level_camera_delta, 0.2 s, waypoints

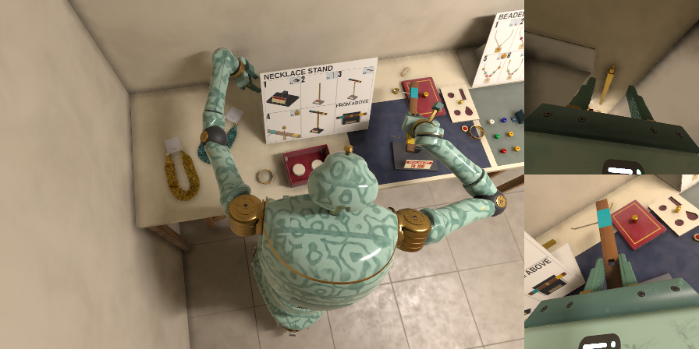R 550 1133 627, 14 67 73, 98 1 -20, 26. L -21 1207 817, 56 83 9, -17 0 99, 56. Base. Camera 2109, 0 94 33, 100 0 0

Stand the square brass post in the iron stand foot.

R500500500500500500474 L519514503500500500483 B500500500
